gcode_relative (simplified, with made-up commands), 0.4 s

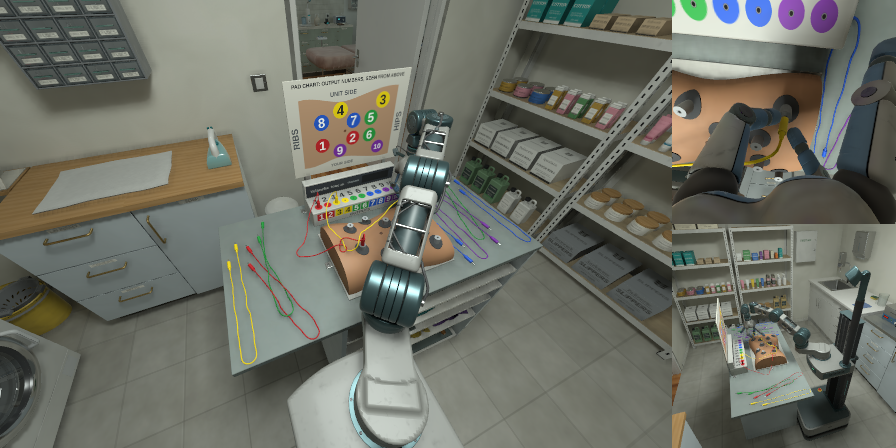R 569 -375 1005, -11 5 -99, -64 -76 3, 19, tips 0 -19 158, 124 0 138, 0 19 158, -124 0 139. Base. Camera 15 132 1570, 65 -27 -71, -38 -93 0

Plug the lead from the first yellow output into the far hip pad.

G91 G1 X-2.1 Y1.5 Z3.5 A0.0 B0.0 C0.0 S12.1
M100 (thumb) 0.0 3.7 -0.5
M100 (middle) 0.0 -4.0 0.4
